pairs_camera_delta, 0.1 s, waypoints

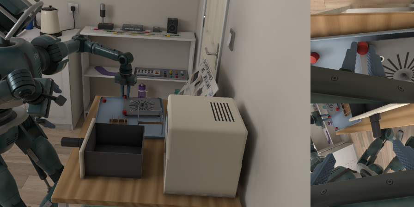R -327 15 1077, 13 33 94, -8 94 -32, 110. L -163 -45 1810, -6 89 45, 96 17 -22, 20. Base. Camera 1587, 5 -90 -44

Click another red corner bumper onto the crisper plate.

R: position x=+0 y=+0 z=+1 | L: position x=+0 y=+2 z=+1 rotation rx=+0.0 ry=-0.1 rz=-0.1 grip=+10 | base forward=+0 left=+0 turn_left=+0.0
